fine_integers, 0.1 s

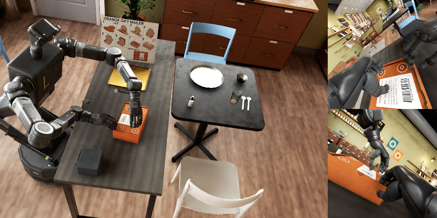R 546 -90 69, 68 16 -72, 72 5 69, 21, tips 15 30 124, 21 65 125, 4 66 125, -13 65 122, -28 67 109. L 648 -50 94, 10 -22 -97, -40 88 -24, 44, tips 13 -19 124, 21 -79 126, 4 -79 125, -12 -80 121, -28 -81 109. Base. Camera 970 -1032 1385, -10 66 -74, 95 29 13
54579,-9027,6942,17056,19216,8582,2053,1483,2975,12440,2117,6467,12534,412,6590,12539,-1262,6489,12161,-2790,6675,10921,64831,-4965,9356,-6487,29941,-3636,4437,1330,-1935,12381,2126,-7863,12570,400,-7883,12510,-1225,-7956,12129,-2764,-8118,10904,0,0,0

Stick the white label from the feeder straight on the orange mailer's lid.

54617,-9035,5826,17241,19427,8426,553,1467,2968,12441,2099,6116,12453,486,5946,12551,-1251,6301,12142,-2785,6680,10918,62672,-5192,8861,-6494,30008,-3659,5059,1766,-1373,12460,2123,-7879,12572,401,-7845,12490,-1223,-7972,12132,-2764,-8049,10877,-1,-17,0
